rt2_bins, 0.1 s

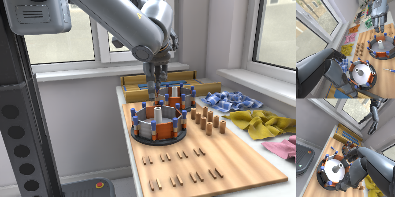R 380 -347 186, 1 4 -100, 33 94 4, 82, tips 16 -3 124, 28 96 125, 6 96 125, -13 40 66. L 498 -30 275, 1 -1 -100, -65 76 -1, 96, tips 17 13 122, 29 -106 123, 6 -107 125, -18 -107 121. Base. Camera 236 -916 368, 20 92 -34, 97 -23 -4

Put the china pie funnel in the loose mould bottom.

0 124 120 135 127 128 128 37 128 128 128 128 128 128 128 128 128 128 128 128 128 128 128 128 128 128 0 128 128 128 128 128 128 128 128 128 128 128 128 128 128 128
